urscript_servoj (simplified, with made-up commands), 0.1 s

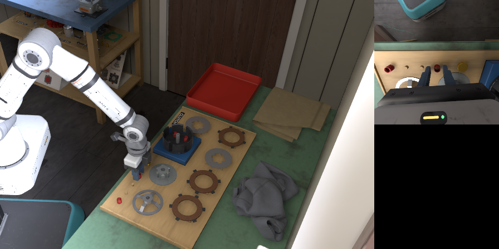R joints 10 30 109 0 41 12, 559 -86 36, 0 0 -100, 37 93 1, 30. Torso joints 392. Base. Camera 683 -1056 1188, 3 73 -68, 100 1 5
servoj([0.1727, 0.5182, 1.8973, 0.0068, 0.7216, 0.2010])
rq_move(185)
set_torso([0.392])
set_base([0.000, 0.000, 0.0000])

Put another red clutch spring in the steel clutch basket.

servoj([0.1747, 0.5220, 1.9014, 0.0142, 0.7082, 0.1934])
